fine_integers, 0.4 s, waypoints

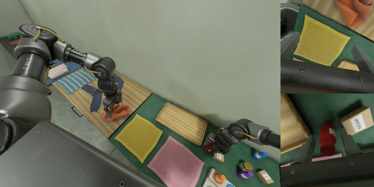R 497 -299 55, 0 0 -100, -36 -93 0, 53. L 400 330 260, 0 0 -100, 100 0 0, 110. Base. Head 25 48. Camera 122 33 815, 61 28 -75, 42 -91 0
49664,-29942,5463,30895,-5690,17,5322,39999,32997,25977,-22209,-22199,-30,11000,0,0,0,4289,8412

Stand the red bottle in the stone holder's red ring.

49682,-29940,5456,30894,-5695,28,3119,40011,32989,25970,-22207,-22197,-28,11000,0,0,0,4289,8412
